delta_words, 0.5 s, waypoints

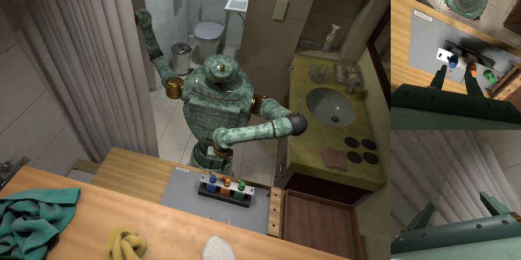R -402 540 1092, -70 -14 -70, -70 35 63, 110. L 120 970 592, -5 100 -6, 99 4 -12, 43. Base. Camera 1213, 1 76 65, 100 -2 0

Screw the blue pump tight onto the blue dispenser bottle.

R right 1 L right 29 up 22 away 36 tipnear 9 tipleft 7 B500500500
